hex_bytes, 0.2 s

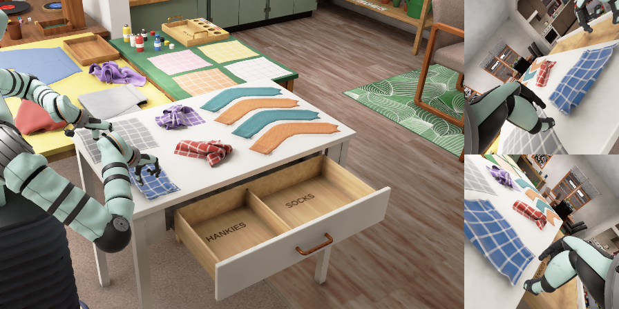R -236 921 1262, 8 99 7, 77 -11 63, 29, tips 13 8 105, 13 64 105, 5 37 62. L -402 915 1447, 19 98 7, -91 21 -35, 12, tips 13 -22 104, 13 -57 105, 5 -36 62. Base. Camera 1853, 1 55 84, 100 -2 0

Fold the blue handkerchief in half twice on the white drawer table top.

8018AE8528807EB87DC848018438028007E97FF800800800800800800800800800D92800800800800800800800800800800800800
